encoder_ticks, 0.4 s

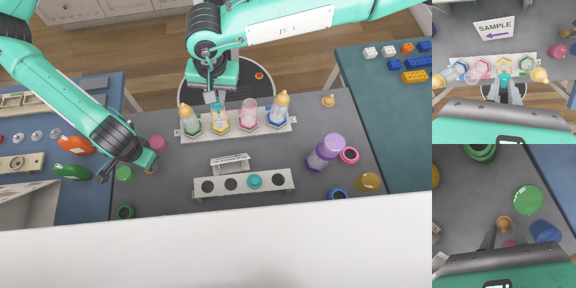R joints 47 45 -73 92 -120 77 -104, 555 -268 22, 0 1 -100, -50 -87 0, 36. L joints 80 14 -102 106 76 -79 80, 451 -37 167, 0 0 -100, -26 -97 0, 19. Torso joints 685. Base. Camera 792 -22 672, -39 -5 -92, 9 99 -9
2587,2554,1214,3096,681,2921,870,36,2958,2206,885,3256,2914,1153,2957,19,685,0,0,2048

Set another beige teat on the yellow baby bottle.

2583,2550,1213,3084,680,2914,865,30,2942,2201,862,3239,2890,1178,2955,15,686,0,0,2048
